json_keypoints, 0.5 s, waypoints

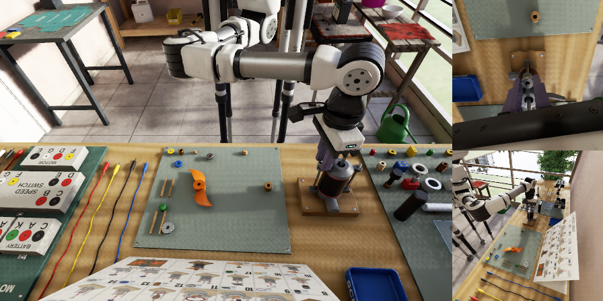R 717 145 160, 0 0 -100, -98 -18 0, 19. Base. Camera 1071 -28 582, -67 -9 -74, -7 100 -6
{"arm": {"points": [716.7, 145.5, 279.7, 736.5, 149.0, 159.8, 697.6, 142.0, 159.7]}, "base": [0.0, 0.0, 0.000]}

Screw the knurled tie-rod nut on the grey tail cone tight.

{"arm": {"points": [717.4, 145.3, 279.6, 727.4, 133.3, 159.6, 707.8, 156.6, 159.6]}, "base": [0.0, 0.1, 0.000]}
